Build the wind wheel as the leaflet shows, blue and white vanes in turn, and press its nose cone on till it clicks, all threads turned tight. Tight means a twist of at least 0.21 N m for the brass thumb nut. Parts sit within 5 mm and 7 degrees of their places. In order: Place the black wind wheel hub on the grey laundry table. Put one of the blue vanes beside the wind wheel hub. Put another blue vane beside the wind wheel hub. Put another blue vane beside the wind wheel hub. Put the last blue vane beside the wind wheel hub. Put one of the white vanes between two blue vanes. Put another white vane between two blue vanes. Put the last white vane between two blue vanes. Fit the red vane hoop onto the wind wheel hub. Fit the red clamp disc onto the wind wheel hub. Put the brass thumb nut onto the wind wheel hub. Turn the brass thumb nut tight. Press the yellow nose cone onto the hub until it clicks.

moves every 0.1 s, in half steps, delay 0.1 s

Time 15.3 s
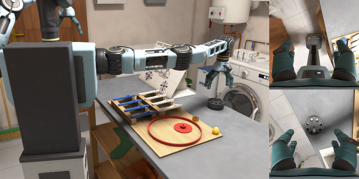C522 R609607528499600500401499488104t519440631i519560631m481560631r481440631e546558485 L409544567500600500599500512111t519566631i519434631m481434631r481566631e366510506

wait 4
R496498498
hold
hold
R494504498
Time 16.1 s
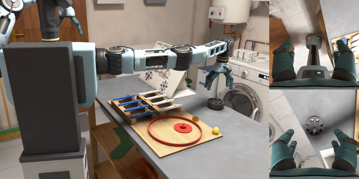C522 R609608528500600500401500488104t519440631i519560631m481560631r481440631e546559485 L409544567500600500599500512111t519566631i519434631m481434631r481566631e366510506

R494512498
R494530496
R494546496
R494562496
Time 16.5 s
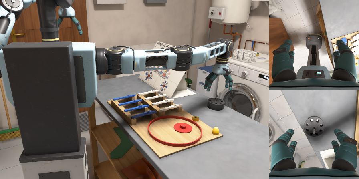C522 R609611528500600500401500488104t519440631i519560631m481560631r481440631e546559484 L409544567500600500599500512111t519566631i519434631m481434631r481566631e366510506

R496572496500500500500
R496578496
R496578496
R496568496
